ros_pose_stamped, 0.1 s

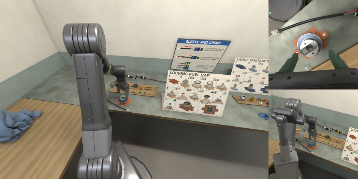R 435 -314 62, 0 0 -100, 96 27 0, 83. Camera -101 -49 643, 61 -43 -67, -58 -82 0
pose: {position: {x: 0.4351, y: -0.3137, z: 0.0616}, orientation: {x: 0.604, y: 0.797, z: 0.000, w: 0.000}}
gripper: {position: 0.0833}

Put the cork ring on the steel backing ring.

pose: {position: {x: 0.4747, y: -0.3487, z: 0.0672}, orientation: {x: 0.604, y: 0.797, z: 0.000, w: -0.001}}
